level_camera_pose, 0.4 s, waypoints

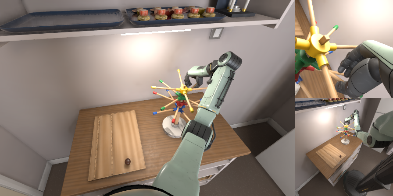R 272 486 628, 8 98 18, -68 -7 73, 21, tips 19 36 149, 31 76 150, 8 76 150, -14 49 79. Base. Head -11 43. Camera 821, 0 68 73, 100 0 0
R568622407508598518432493573021t500500500i500500500m500500500r500500500 B500500500 E500500

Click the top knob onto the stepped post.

R568620406508598518432493573021i500499500
